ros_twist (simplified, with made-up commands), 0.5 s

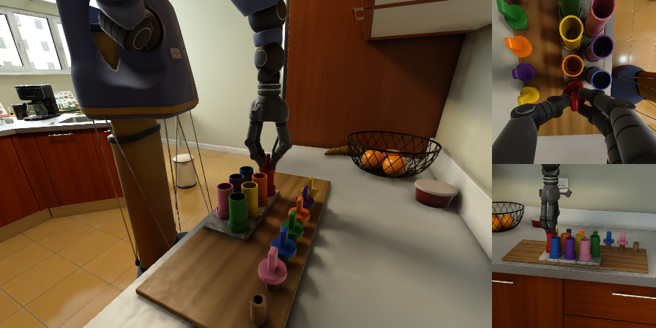R 581 -454 138, 0 0 -100, -92 40 0, 10, tips 0 -17 177, 15 16 178, -15 16 178. Base. Camera 617 -1074 365, -15 92 -37, 99 15 -2

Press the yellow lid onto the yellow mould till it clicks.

twist: {linear: {x: 0.105, y: -0.019, z: 0.071}, angular: {x: -0.01, y: 0.00, z: 0.10}}
gripper: {position: 0.021}
thumb: {thumb_x: 0.000, thumb_y: -0.007, thumb_z: 0.000}
index: {index_x: 0.000, index_y: 0.007, index_z: 0.000}
middle: {middle_x: 0.000, middle_y: 0.007, middle_z: 0.000}
cmd_vel: {linear: {x: 0.000, y: 0.000}, angular: {z: 0.000}}
